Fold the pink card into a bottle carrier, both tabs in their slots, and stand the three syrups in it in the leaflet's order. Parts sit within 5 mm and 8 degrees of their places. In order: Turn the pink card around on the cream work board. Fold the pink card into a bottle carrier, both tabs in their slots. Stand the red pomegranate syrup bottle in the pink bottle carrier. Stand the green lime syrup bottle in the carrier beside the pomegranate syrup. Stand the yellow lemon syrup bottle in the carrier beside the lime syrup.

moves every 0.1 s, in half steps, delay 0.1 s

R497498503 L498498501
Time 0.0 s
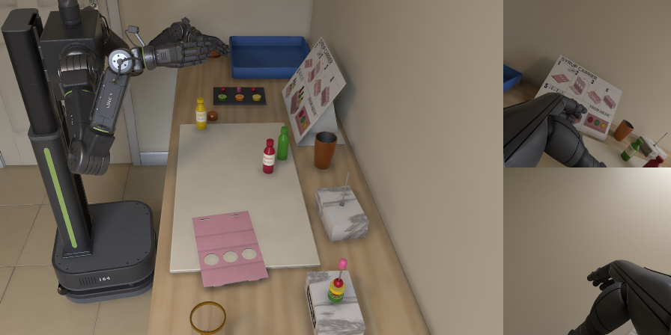C539 R465634547570515570570466437081t513490603i518589604m503590605r489590602l476588586e391702506 L469693673536528411407500463080t513510603i518411604m503411605r489410602l476412586e373728715

L493494501
L483486498
L468470495
L453454492
L442442488
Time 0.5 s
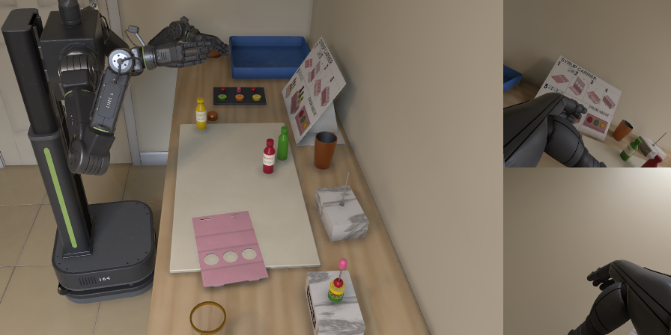C539 R465634547570515570570466437081t513490603i518589604m503590605r489590602l476588586e391702506 L468692672536528411407500463080t513510603i518411604m503411605r489410602l476412586e373728716

L436434487
L442440488
L451452490
L467468494
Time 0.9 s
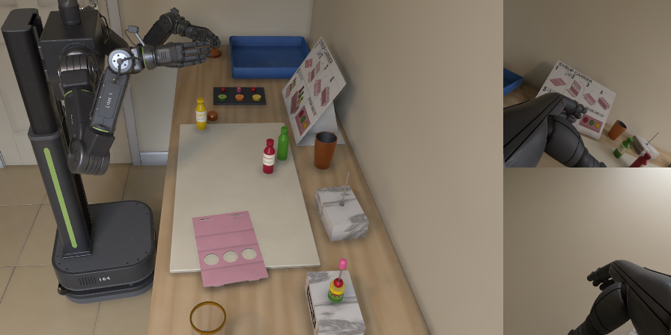C539 R465633547570515570570466437081t513490603i518589604m503590605r489590602l476588586e391702506 L459682670536528411407500462080t513510603i518411604m503411605r489410602l476412586e372726718

L480482498
hold
hold
hold
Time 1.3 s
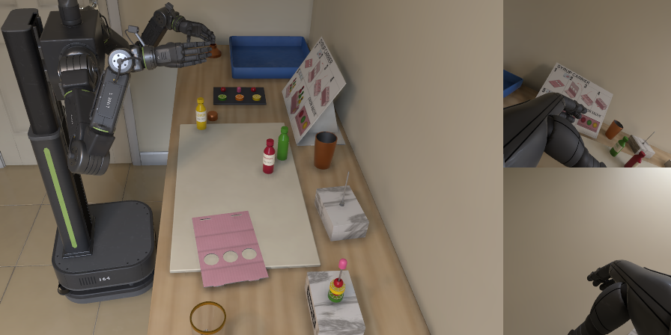C539 R465633547570515570570466437081t513490603i518589604m503590605r489590602l476588586e391702506 L455678669536528411407500463080t513510603i518411604m503411605r489410602l476412586e373725719

hold
hold
hold
L496498501
hold
hold
L496498501
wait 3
B500498500
B500493499
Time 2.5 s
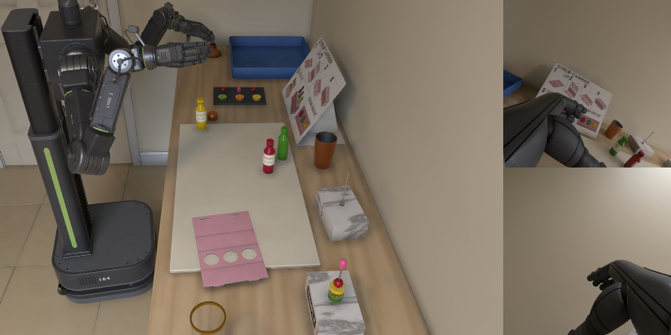C539 R465633547570515570570466437081t513490603i518589604m503590605r489590602l476588586e391702506 L454678669536528411407500463080t513510603i518411604m503411605r489410602l476412586e373725720

B501486498
L499498496 B502478497
B502470496
B502464495
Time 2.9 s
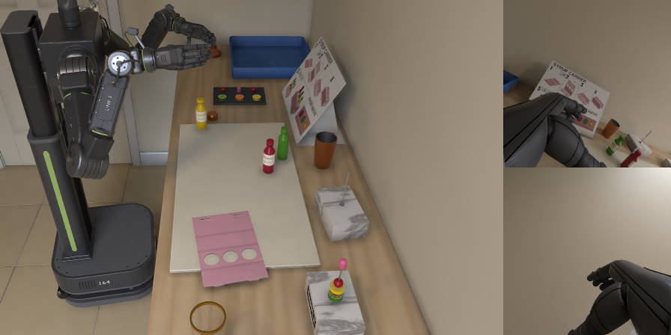C539 R466633541570515569570466437081t513490603i518589604m503590605r489590602l476588586e392702500 L457678663535528411407500463080t513510603i518411604m503411605r489410602l476412586e375725714

B503458495
B503452494
R497500497 B503447493
B503443493
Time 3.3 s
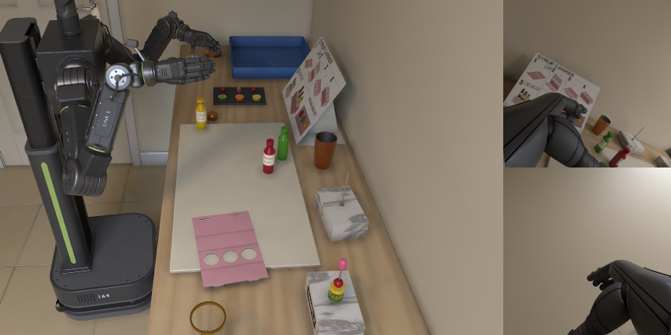C539 R470633520571515568569466436081t513490603i518589604m503590605r489590602l476588586e395702483 L463678642534528410406500465080t513510603i518411604m503411605r489410602l476412586e381725697

B504439493
B504436492
B504433491
B503432491
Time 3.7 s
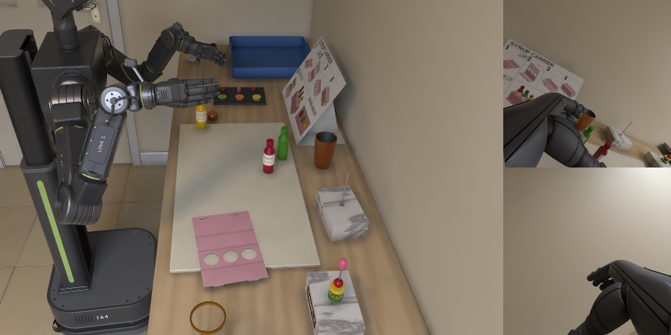C539 R475633491573515567567466434081t513490603i518589604m503590605r489590602l476588586e398702457 L470678614532528409406500467080t513510603i518411604m503411605r489410602l476412586e390725671

B504432491
B504432491
B504433492
B504435492
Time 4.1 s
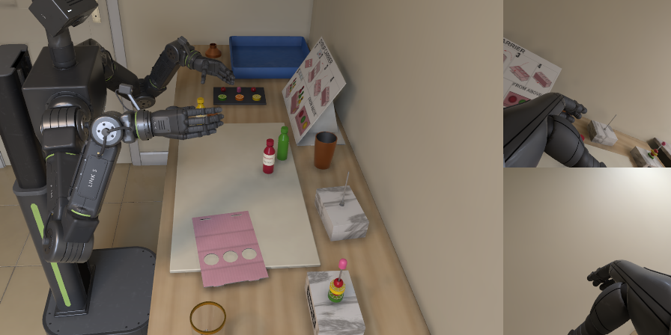C539 R479634459575515565565466432081t513490603i518589604m503590605r489590602l476588586e402702427 L478678582529528409405500470080t513510603i518411604m503411605r489410602l476412586e399725641

B504438492
B503441492
B503445493
B503450494
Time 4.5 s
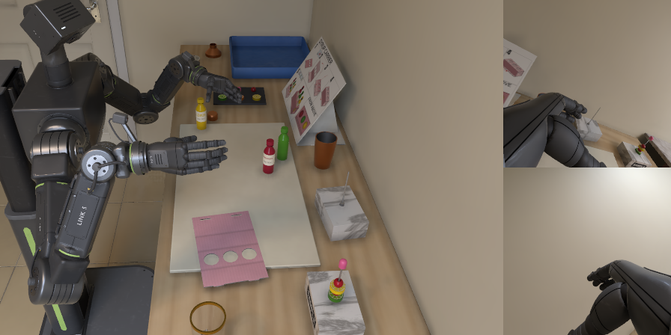C539 R483634430576515563564466431081t513490603i518589604m503590605r489590602l476588586e404702400 L484678553527528408404500472080t513510603i518411604m503411605r489410602l476412586e406725614

B503456494
B502462495
B502469496
B501476497
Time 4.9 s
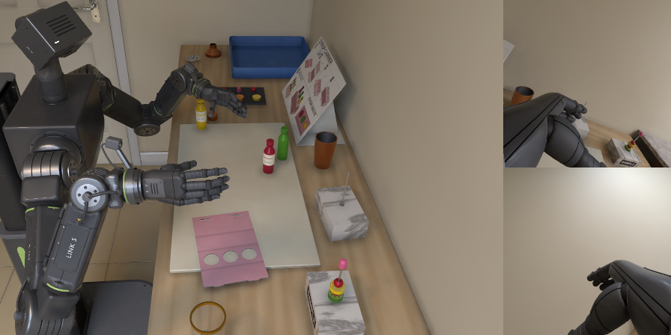C539 R485634410577515562563466430081t513490603i518589604m503590605r489590602l476588586e406702380 L488678533526528408404500473080t513510603i518411604m503411605r489410602l476412586e412725594

B501482498
B501490499
hold
hold
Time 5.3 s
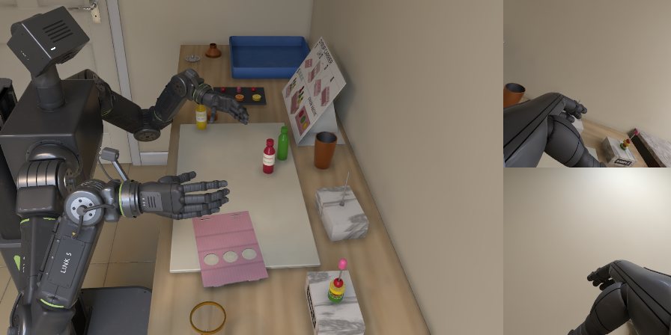C539 R485634403578515561562466430081t513490603i518589604m503590605r489590602l476588586e407702372 L489678526525528407403500474080t513510603i518411604m503411605r489410602l476412586e413725586

hold
hold
hold
hold
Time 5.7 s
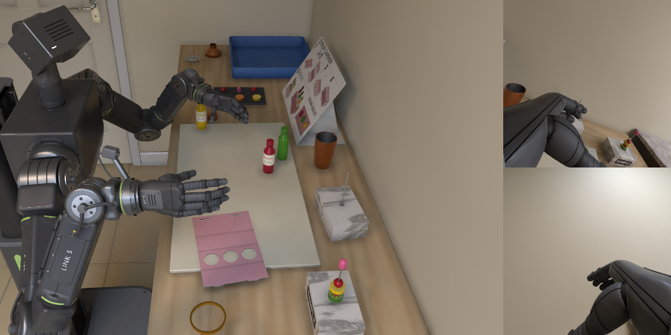C539 R485633404578515561562466430081t513490603i518589604m503590605r489590602l476588586e407702372 L489678527525528407403500474080t513510603i518411604m503411605r489410602l476412586e414725586

hold
hold
hold
Li499500500m500511500r500504501
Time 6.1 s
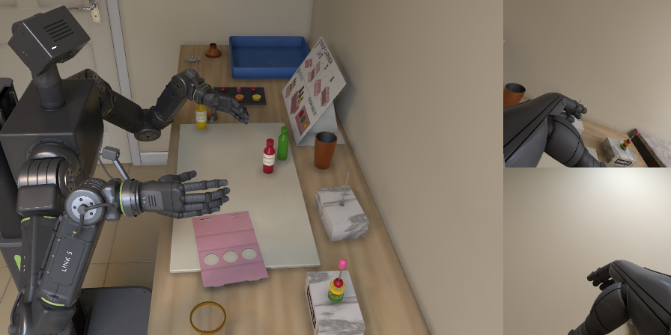C539 R485634404578515561562466430081t513490603i518589604m503590605r489590602l476588586e406702372 L489678527525528407403500474080t513510603i518411604m503411605r489410602l476412586e414725586

Li497500500m500533492r500524499l501513505
Li496500500m501548473r501551481l504539502
Li496500500m502541461r502551459l506554482
Lm502521465r502532458l505542462
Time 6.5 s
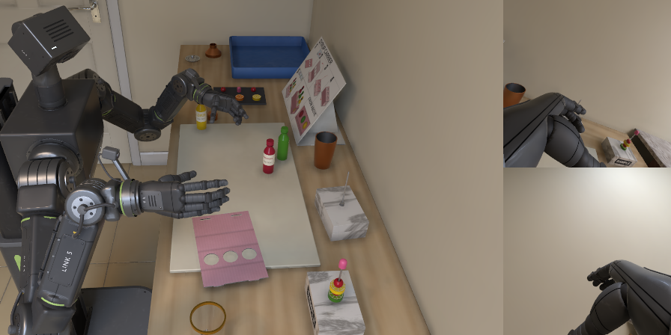C539 R485634404578515561562466430081t513490603i518589604m503590605r489590602l476588586e407702372 L489678527525528407403500474067t513510603i515411604m504451590r489448595l478437591e414725586

Lm501506481r502509473l503518463
Lm500501493
Ll500499495
R498504501497500500500t500504501i500496501m500496500r500496500l500497502 L499502498t500499500i500499500r500499496l500500498
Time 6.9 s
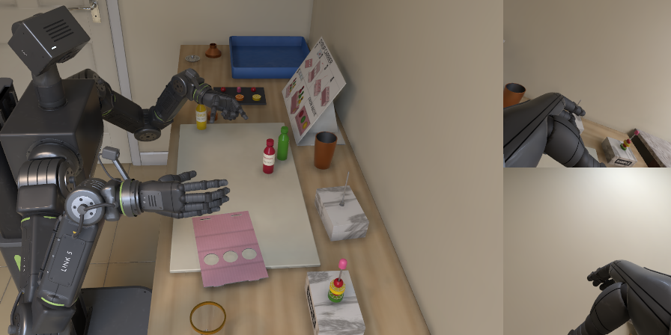C539 R485634404578515561562466430081t513490603i518589604m503590605r489590602l476588586e407702372 L489678527525528407403500474060t513510603i513412604m505463563r492467559l482467552e414725586

R500514497493496498500t500510501i500490501m500490500r500490500l500493504 L502508490503500500500
R503534495485494494500t500511501i500488501m500488500r500488500l500491504 L508520475508502501500l500500498
R505558491476488489500t500513500i500488500m500488500r500488500l501490504 L516536456517502502500
R505586491466484486500t500511500i500489500m500488500r500488500l500491503 L520552435524504504500
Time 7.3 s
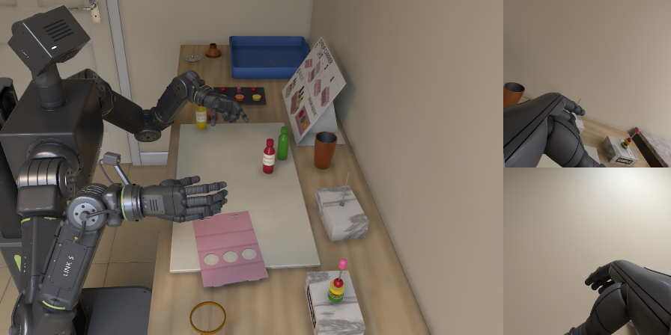C539 R485637404576517562563461433067t513500605i518578606m503579605r490579602l477580590e406704373 L490680525525530408403501474059t513509603i513412604m505463563r492466556l482467550e414725585

R502616493458480483500t500503500i500499500m500499500r500494500l500495502 L519568415532504505500e539496472
R494636499454478481500t501515499i500492500m500495500r500494500l500494501 L514580399539504507500e545486476
R482646509454478481500t500504500i500497500m500497500r500498500 L506588390545504508500e552474484
R469648522455480482500t500511499i500494499r500498500 L497594384546506509500e560466482
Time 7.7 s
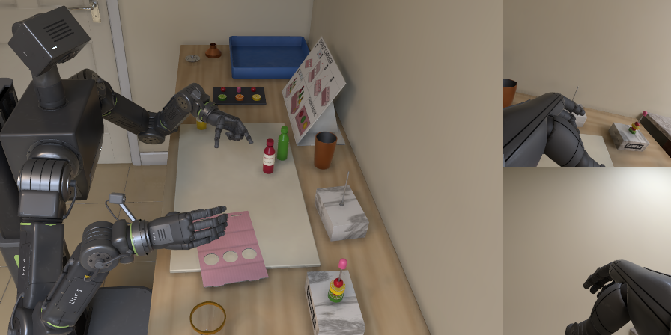C539 R486655403571525566566443451048t513511605i518570606m503573605r490570602l477572592e398718381 L493691511521546414403502477059t513509603i513412604m505463563r492466555l482467550e420725581

R456648535458482483500t499497500i500500499m500497500r500499500 L493598383547506508500e571452484
R448644547458482483500i500501500 L492600381550506508500e585438478
R438636560459480484500 L494602384553506509500e595426462
R431628571459480484500t500498500 L498602389553506509500e599420444
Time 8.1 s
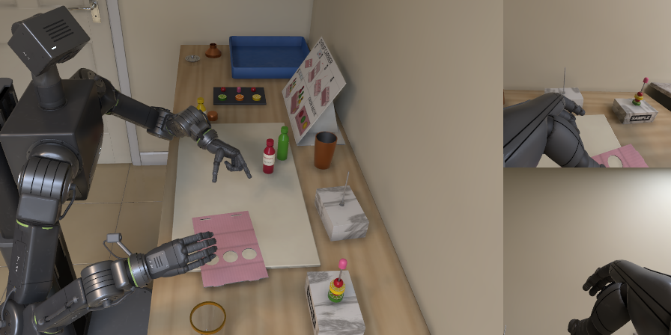C539 R480679408568533566563427472044t512512604i518568605m503569605r490569602l477570592e383730395 L493708492516568428402503481059t513509603i513412604m505463563r492466555l482467550e430718578

R424620581459480484500 L501602396553506509500e595418429
R421612584459480484500e410514598 L505602407553506509500e587416417
R422606585456478484500e399488566 L506598418550506508500e575422411
R427604579456476484500e397466531 L505592432546506506500e561430410
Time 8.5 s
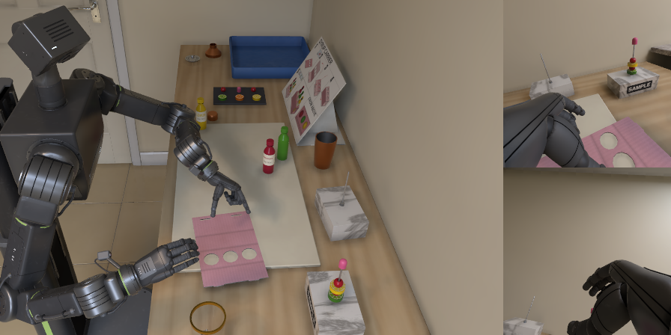C539 R468699420565542564558419495045t512511604i518569605m503568605r490569602l477570592e370737413 L493725476510586450401502485059t513509603i513412604m505463563r492466555l482467550e445706568

R435602570453476484500e407454503 L505582445539506507500e546442417
R447598555455476482500e425452483 L503568459532504505500e532454428
R460590543457478485500e451460478 L503550472524502504500e522466444
R469576532464480488500e473476483 L502532483517502502500e514476460
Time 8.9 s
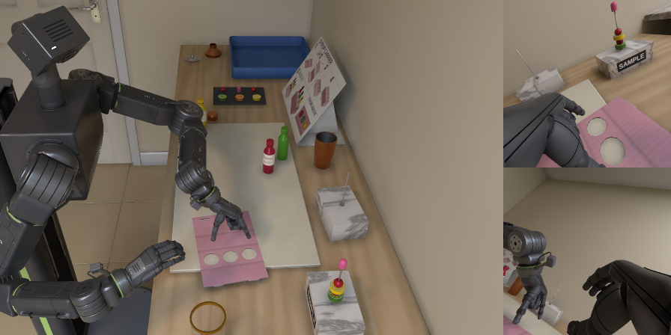C539 R459715430562551560549415521045t512511604i518569605m503568605r490569602l477570592e354731417 L494738468505595469401502488059t513509603i513412604m505463563r492466555l482467550e453697555

R479558522471484490500 L499518493e507488477
R487538516479488493500 Le504492489
R492520509
hold
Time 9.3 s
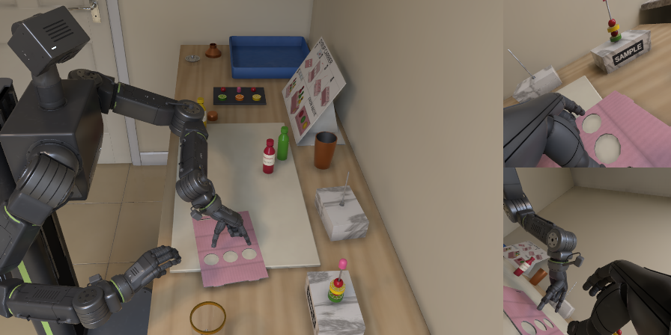C539 R456725433560556556542417537045t512511604i518569605m503568605r490569602l477570592e351728416 L494742466504596474401502489059t513509603i513412604m505463563r492466555l482467550e455694550

hold
R497500503
hold
hold
L498498501
hold
R497498503
hold
hold
R497498503
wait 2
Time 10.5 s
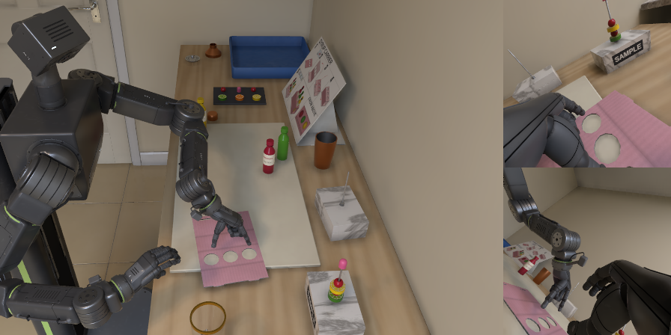C539 R455725433560557556542418539045t512511604i518569605m503568605r490569602l477570592e351728416 L494742466504597474401502489059t513509603i513412604m505463563r492466555l482467550e455694550

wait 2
L496508495e501500494
L495520491e501498489
L496530488497498500500e502498483
L497536490e500500484
L496538495
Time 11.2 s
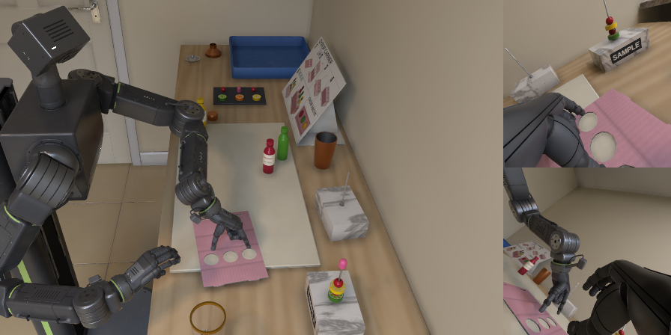C539 R455725433560557556542418539045t512511604i518569605m503568605r490569602l477570592e351728416 L494744465504596474401502489059t513509603i513412604m505463563r492466555l482467550e455693548

L496536498
L497530500
L497524500500502500500
L497516503502506499500
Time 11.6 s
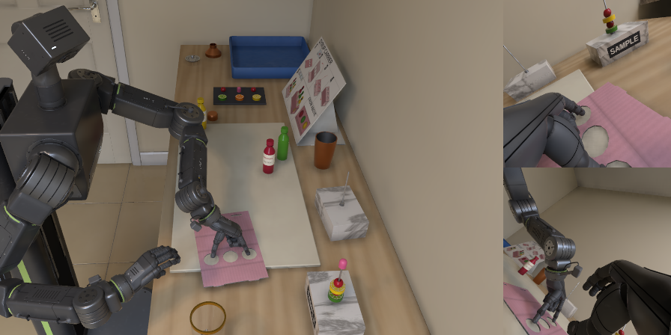C539 R455725433560557556542418539045t512511604i518569605m503568605r490569602l477570592e351728416 L493750464505596473401502488059t513509603i513412604m505463563r492466555l482467550e455695547

L494512505504510499500
L491510508509520498500
L488510510513528497500
L484510513517538496500t495500500i500501500
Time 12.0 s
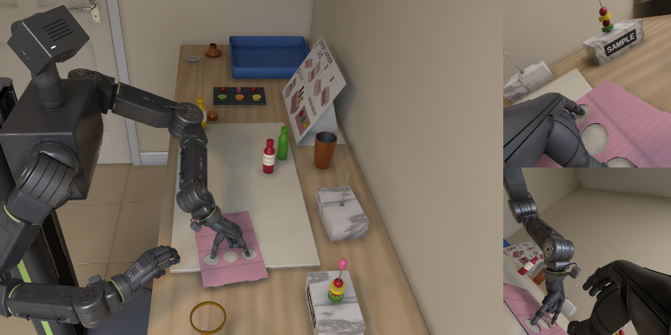C539 R455725433560557556542418539045t512511604i518569605m503568605r490569602l477570592e351728416 L493751464503597474400501493059t517509603i513411604m505463563r492466555l482467550e455695548

L481510515520544497500t491501499
L481510518522548495500t489504499
L479510519522550492500t486507498
L481510521524550491500t482508497
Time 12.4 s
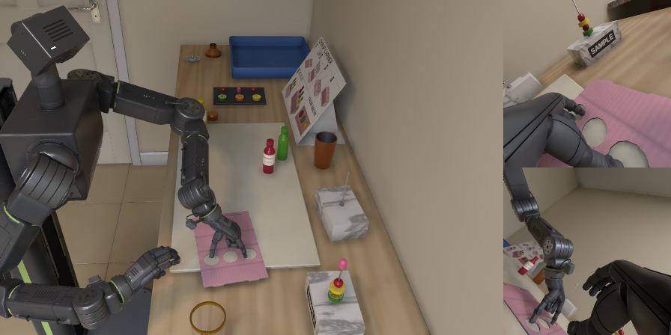C539 R455725433560557556542418539045t512511604i518569605m503568605r490569602l477570592e351728416 L491751465498599483401501514054t527504604i513412604m505463563r492466555l482467550e456692550

L481510521522550490500t480508497
L481510521523550487500t478505497
L482510522522550485500t477502498
L482508522522550485500t478497499i500502501
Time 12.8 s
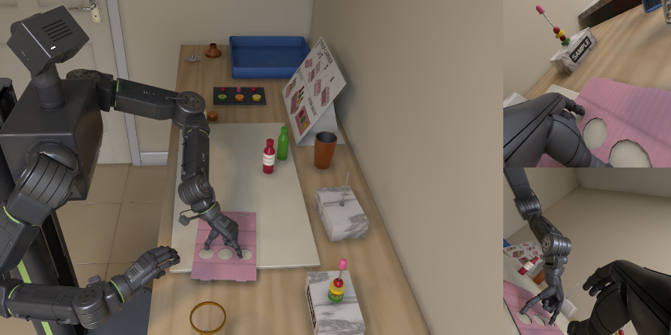C539 R455725433560557556542418539045t512511604i518569605m503568605r490569602l477570592e351728416 L489751468499600495408501539062t521512602i513411604m505463563r492466555l482467550e457687552

L483508521519550485500t482493500i500502501
L481508521519550485500t487490501i500503501
L482508522517550483500t491489501i501504501e503476516
L482508522516550482500t495490501i501504501e503472516
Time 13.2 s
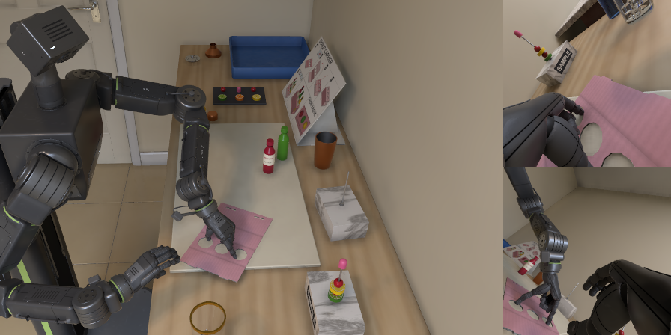C539 R455725433560557556542418539045t512511604i518569605m503568605r490569602l477570592e351728416 L486751470506600505421501562061t505511601i512411604m505463563r492466555l482467550e457683555

L483508521512548483500t497493501i501505501
L488508517508536488500t499496501i501506502
Lt500499500i501506502
L499510511502510496500t501500500i501506502
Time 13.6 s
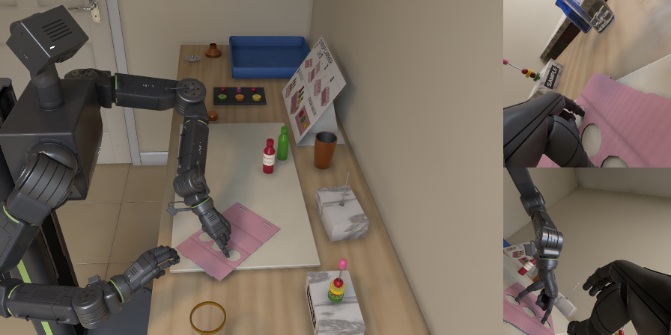C539 R455725433560557556542418539045t512511604i518569605m503568605r490569602l477570592e351728416 L483751473516598511439502579053t504504603i512414604m505463563r492466555l482467550e458679556

Lt502501500i502507502
Lt502501500i501508502
Lt503501500i501508502
Lt506502500i502509502
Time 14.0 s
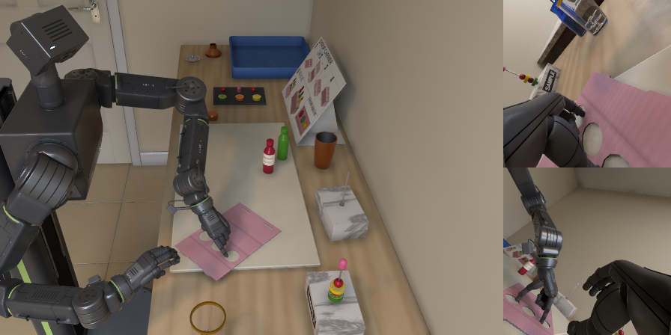C539 R455725433560557556542418539045t512511604i518569605m503568605r490569602l477570592e351728416 L483751473518598512442501581052t506504603i513415605m505463563r492466555l482467550e458678557

Lt507502500
Lt508501501i501510502
Lt509501501i501510502
R500498503 Lt510501501
Lt511501501
Lt512502500
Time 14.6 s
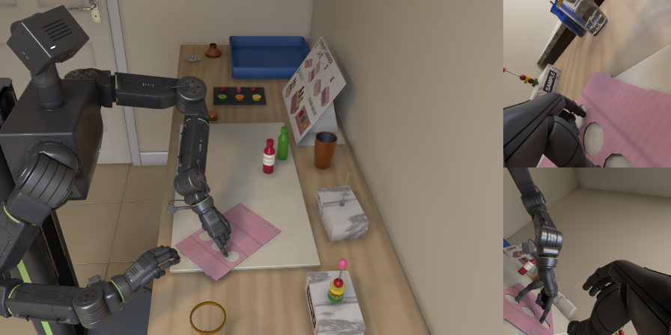C539 R455725433560557556542418539045t512511604i518569605m503568605r490569602l477570592e351728416 L484751473519598511443501582052t508504604i513416605m505463563r492466555l482467550e458678557

Lt513502500i500510502
Lt514502500
Lt515502500
L495512507499500498500
L490512510502510496500t516502499
L486514514504520492500t517502499
L486514514504524492500t517503499
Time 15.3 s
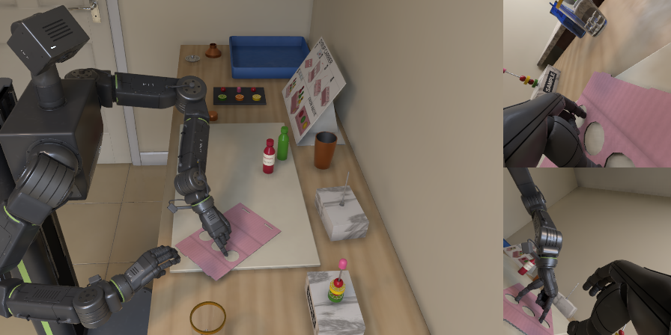C539 R455725433560557556542418539045t512511604i518569605m503568605r490569602l477570592e351728416 L484750474520597511444502583050t510504604i513418606m505463563r492466555l482467550e458677557

L486512514502520493500t508501501i500503501
L489504512t503498498i500498500
L492492509t501495496
L495478509496498501500t501495500i501506501m500500499r500500499l500500499
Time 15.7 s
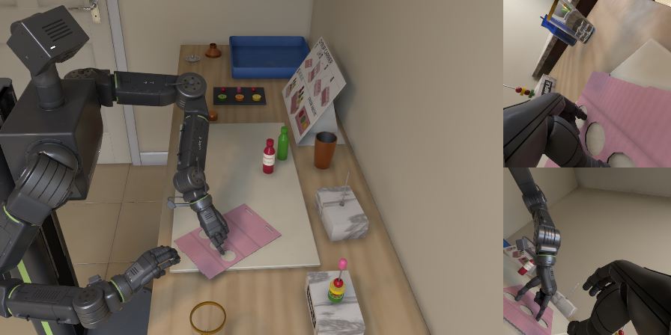C539 R455725433560557556542418539045t512511604i518569605m503568605r490569602l477570592e351728416 L482750475524596512454500589044t512498604i512419606m505463563r492466555l482467550e458675558

R500498503 L495464509492492506500t500497502m500500498r500500498
R499498508e499498496 L492464512488482514500t499497503i500507501m500500497r500500498l500499498e498480522
R501500520e498496491 L490472516486474521500t500497501i500505500r500500498
R506502536e498496491 L487482518483468527500t500504496i500496496m500500502r500500502l501500501
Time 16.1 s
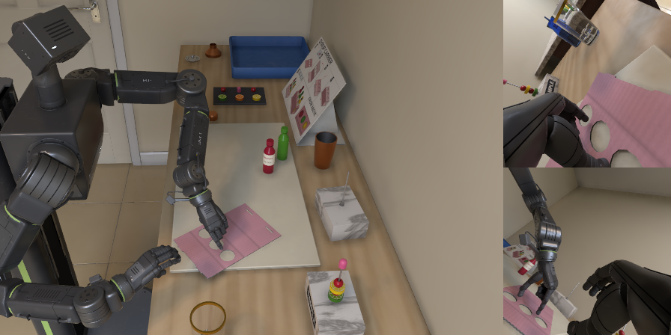C539 R456725434560557556542418539045t512511604i518569605m503568605r490569602l477570592e351728416 L482746476521597510451502587037t513494605i513425607m505463561r492466554l482467549e457673561

R510502554e500496490 L486488521481466528500t500499489i500501488r500500502
R515504570e505502496 L488492520484470525500t500497487i500503485
R515508580e510508502 L490494516488478520500t500493489i500507488l500500501
R514518578 L493496511493486513500t501491494i501509494
